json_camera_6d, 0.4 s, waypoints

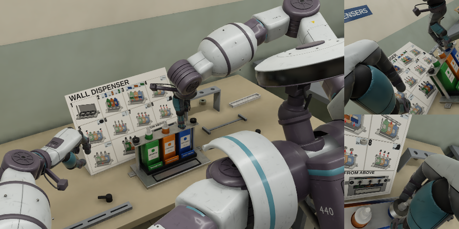R 37 18 1324, 3 86 51, 12 -51 85, 21, tips 22 30 153, 23 87 155, 9 55 79. L -259 122 1073, 20 40 89, -26 90 -35, 4, tips 21 -41 153, 24 -76 155, 8 -54 93. Base. Camera 1671, -2 -85 -52
{"right": {"position": [0.037, 0.018, 1.324], "rotation": [-0.992, -0.035, 0.120, 0.121, -0.505, 0.854], "gripper": 0.021, "thumb": [0.022, 0.030, 0.153], "index": [0.023, 0.087, 0.155], "middle": [0.009, 0.055, 0.079]}, "left": {"position": [-0.259, 0.122, 1.073], "rotation": [0.945, 0.158, -0.285, -0.256, 0.902, -0.347], "gripper": 0.004, "thumb": [0.021, -0.041, 0.153], "index": [0.024, -0.076, 0.155], "middle": [0.008, -0.054, 0.093]}, "base": [0.000, 0.000, 0.000]}

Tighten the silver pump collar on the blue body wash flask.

{"right": {"position": [0.036, 0.016, 1.326], "rotation": [-0.757, 0.351, -0.551, -0.652, -0.368, 0.663], "gripper": 0.021, "thumb": [0.022, 0.029, 0.153], "index": [0.023, 0.088, 0.155], "middle": [0.009, 0.053, 0.090]}, "left": {"position": [-0.259, 0.122, 1.074], "rotation": [0.947, 0.156, -0.282, -0.253, 0.901, -0.352], "gripper": 0.005, "thumb": [0.021, -0.041, 0.153], "index": [0.023, -0.076, 0.155], "middle": [0.008, -0.054, 0.093]}, "base": [0.000, 0.000, 0.000]}
